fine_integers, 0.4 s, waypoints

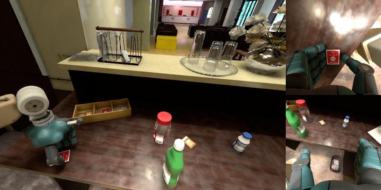R 589 -307 950, 56 50 -66, 71 -71 6, 156, tips 0 -96 181, 43 93 184, 14 93 184, -14 93 184, -43 93 184. L 326 405 809, 0 0 -100, -47 -88 0, 55, tips 0 42 181, 43 -39 184, 14 -39 184, -14 -39 184, -43 -39 184. Camera 320 -49 1317, 62 55 -56, 68 -73 3
58938,-30733,94988,-24257,-10440,-11399,15640,0,-9582,18063,4273,9285,18368,1425,9285,18368,-1424,9285,18368,-4273,9285,18368,32592,40543,80868,-30477,7600,-77,5526,0,4219,18072,4273,-3887,18373,1425,-3887,18373,-1424,-3887,18373,-4273,-3887,18373

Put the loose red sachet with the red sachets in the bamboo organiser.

58959,-30829,94943,-24254,-10442,-11411,15640,0,-9581,18064,4273,9284,18368,1424,9284,18368,-1424,9284,18368,-4273,9284,18368,32537,40532,80445,-30471,7603,-68,4470,0,3620,18072,4273,-3372,18373,1424,-3372,18373,-1424,-3372,18373,-4273,-3372,18373
